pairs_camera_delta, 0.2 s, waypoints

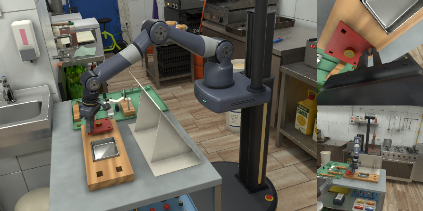R -295 98 1296, -12 88 47, -21 44 -87, 17. Base. Camera 1556, -8 -90 -43

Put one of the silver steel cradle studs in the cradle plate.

position x=+0 y=+4 z=+2 grip=-7 | base forward=+0 left=+0 turn_left=+0.0
